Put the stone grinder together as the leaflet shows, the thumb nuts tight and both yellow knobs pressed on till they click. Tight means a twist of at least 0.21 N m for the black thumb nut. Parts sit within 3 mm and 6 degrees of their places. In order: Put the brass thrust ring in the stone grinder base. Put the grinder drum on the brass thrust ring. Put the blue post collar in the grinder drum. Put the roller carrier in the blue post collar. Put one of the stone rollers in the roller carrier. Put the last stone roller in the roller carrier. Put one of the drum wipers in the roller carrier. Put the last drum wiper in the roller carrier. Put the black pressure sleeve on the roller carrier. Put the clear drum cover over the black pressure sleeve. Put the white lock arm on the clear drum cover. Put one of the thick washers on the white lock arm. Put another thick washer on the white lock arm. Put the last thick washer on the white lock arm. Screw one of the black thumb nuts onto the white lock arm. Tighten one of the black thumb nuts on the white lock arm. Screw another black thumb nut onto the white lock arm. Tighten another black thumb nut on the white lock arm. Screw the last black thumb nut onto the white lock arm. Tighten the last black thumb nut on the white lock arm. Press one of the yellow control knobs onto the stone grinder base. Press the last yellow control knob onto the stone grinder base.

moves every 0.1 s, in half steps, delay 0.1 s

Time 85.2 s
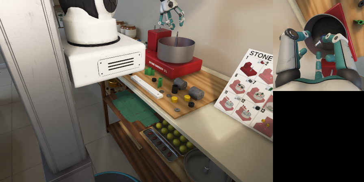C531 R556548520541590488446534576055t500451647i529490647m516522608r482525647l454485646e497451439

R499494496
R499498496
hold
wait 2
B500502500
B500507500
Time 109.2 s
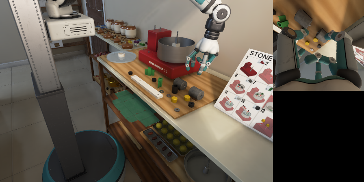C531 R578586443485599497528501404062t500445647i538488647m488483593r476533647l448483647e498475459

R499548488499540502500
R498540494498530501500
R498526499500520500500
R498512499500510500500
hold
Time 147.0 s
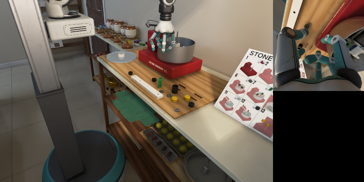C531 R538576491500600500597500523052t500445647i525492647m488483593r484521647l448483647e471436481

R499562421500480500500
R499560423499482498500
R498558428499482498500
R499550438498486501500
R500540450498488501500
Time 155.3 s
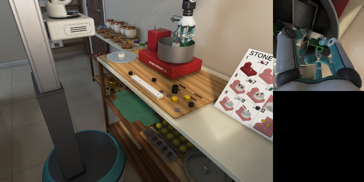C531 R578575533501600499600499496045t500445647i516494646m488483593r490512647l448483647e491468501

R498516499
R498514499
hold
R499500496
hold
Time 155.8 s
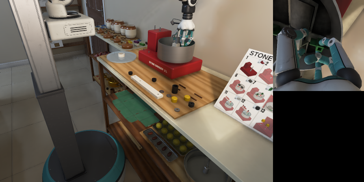C531 R578579533501600499600499496045t500445647i516494646m488483593r490512647l448483647e492470501

hold
hold
Ri507498500r496506500
hold
Ri507498500r496506500
Ri507498500r495506500
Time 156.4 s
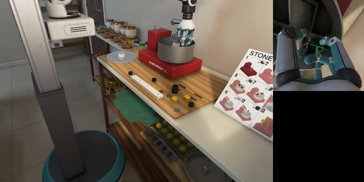C531 R578579533501600500600499496048t500445647i520493646m488483593r488516646l448483647e492470501

Ri504499500r497505500
Rr499503500
Ri500500501r500501500
hold
hold
R498478499
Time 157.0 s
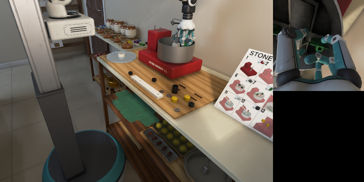C531 R578579533501600500600499496053t500445647i525491647m488483593r484522647l448483647e492470501

R498456499
R498440499
R498440499
R499450498
R499466498
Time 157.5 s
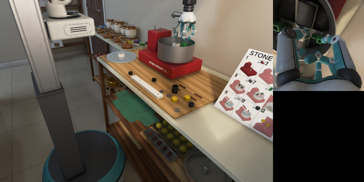C531 R578567533502600500600498496053t500445647i525491647m488483593r484522647l448483647e489464500

R499484498
hold
R498498499
hold
Rt500509500i516495500m506508521r490513500l509503500
Rt500506500i521494499m529540549r489515500l506501500
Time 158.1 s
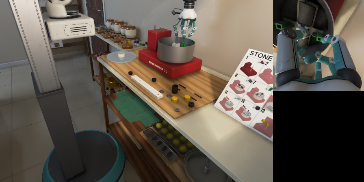C531 R578564533501600500600499496053t500445647i526491647m488483594r484522647l448483647e489463500

Rt500501500i521493500m536550548r488516500l501500500
Rt500493500i517495500m537551531r489515500l494498500
Rt500490500i514496500m526536510r490513500l490497500
Rt500489500i513496500m517523503r491512500l489497500
Rt500489500i512496500m512516500r493511500l489496500
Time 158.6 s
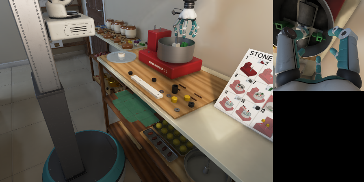C531 R578564533501600500600499496094t500443647i554483647m530542647r467545647l446482647e489463500

Rt500489500i511496500m509512500r493510500l489496500
Rt500488500i511496500m508511500r493510500l489496500
Rt500489500i511496500m507510500r493509500l489497500
Rt500489499i511497499m507509499r493509499l489497499
Rt500490499i511497499m506509499r493509499l489497499
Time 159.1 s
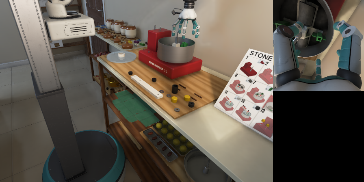C531 R578564533501600500600499496134t500424647i571477647m544561647r456560647l429477647e489463500

Rt500490500i511497499m506509499r494509499l489496499
Rt500491501i509497500m504506501r496506501l493497501
Rt500495501m504505500r496505500l494498500
Rt500498500i502499500
Rt500502500i498500500m500499500r501499500l501500500
R493482496500502500500t500507500i495501500m497495500r504495500l505502500
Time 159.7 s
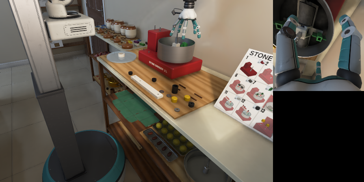C531 R578564533501600500600499496158t500411647i585472647m553572647r447572646l415472647e489463500

R485462490500504500500t500510500i492502500m495493500r505493500l508503500
R467450478500508500500t500510500i491503500m494492500r506492500l509503500
R449448467500514500500t500508500i490503500m494492500r506492500l509503500
R444456464500514500500t500506500i490503500m494492500r506492500l510503500
R450470462500514500500t500505500i490504500m493491500r506491500l510503500
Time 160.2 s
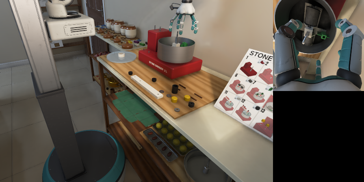C531 R572555529502600499599498490137t500424647i574476647m546562647r455562647l426476647e483452497

R457486458499514502500t500505500i490504500m493491500r506491500l510503500
R463496450501516502500t500506500i490504500m493491500r507491500l510503500
R466508439501518502500t500507500i489503500m494491500r507491500l510503500
R469516428501520502500t500508500i489503500m493491500r507491500l510503500
R475526418500520500500t500508500i489503500m493491500r507491500l511504500
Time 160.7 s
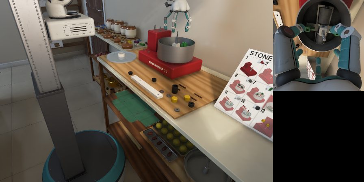C531 R560552517501600500597499475109t500433647i558481647m536549647r465549647l441481647e474440490

R479536410500522500500t500508500i489504500m493491500r507491500l511504500
R482544405501524502500t500508500i489504500m493491500r507490500l511504500
R486548404500524500500t500509500i489504500m493490500r507490500l511503500
R487550404500522500500t500510500i489504500m493490500r507490500l511503500
R488552406498522501500t500510500i490503500m497495500r503495500l511504500
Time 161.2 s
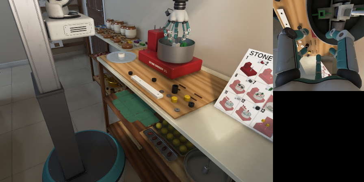C531 R555563493500600500590500456077t500446647i542486647m525535647r475535647l457486647e475439481

R490554407498522501500t500510500i494502500m497495500r503495500l506502500
R490556407500522500500t500511499i496501499m498497499l505502499
R493558408500524500500t500507500i498501500m498497500r502497500
R492562411500524500500t500507500
R492564419500522500500t500502499i497501499m498498499r502497499l503501499
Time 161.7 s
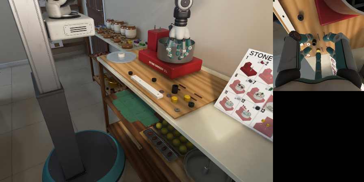C531 R554578468500600500578500438055t500462647i532490647m520528647r480527647l468490647e481444470

R494564427500522500500t500508497i489503496m493491496r507491496l510503497
R494560441498520499500t500502500i500499500m499500500r500501500l500500501
R494556456498518499500i503499501m502502501r498503501l497499501
R495544476499512498500
R497532488500508500500
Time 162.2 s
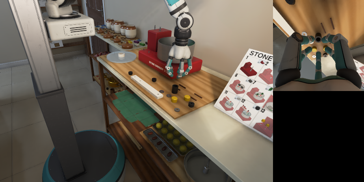C531 R553596450499600500565500424046t500467646i529490646m518525646r482525646l471491646e488455460

R497516497
hold
hold
hold
hold
hold
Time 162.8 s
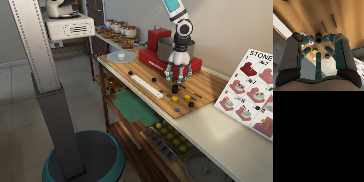C531 R552600449499600500562501421050t500467647i531490646m519526646r481527647l468490646e490458459

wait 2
R498518501499500498500
R499538502
R499546502
R498542501
R496534499
